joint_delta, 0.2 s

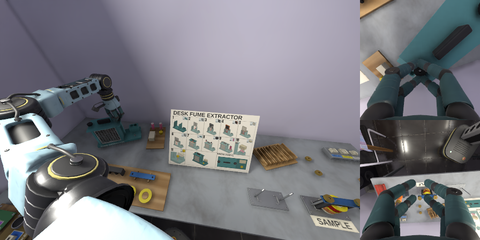R joints -11 124 4 85 -56 85 64, 432 -497 323, 0 0 -100, -41 91 0, 15, tips 19 -16 131, 19 16 131, -19 16 131, -19 -15 131. L joints 56 98 -65 75 97 -83 -108, 333 653 168, 0 0 -100, -8 100 0, 0, tips 19 1 128, 19 -6 131, -19 -2 130, -19 6 131. Torso joints 738. Base. Head 36 42. Camera 120 49 625, 60 44 -67, 59 -81 0

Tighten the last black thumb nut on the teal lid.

R500500500500500500500501t500500500i500501500m500500500r500499500 L500500500499500500499501t499506500i500504495m500500497r500496495 B500500500
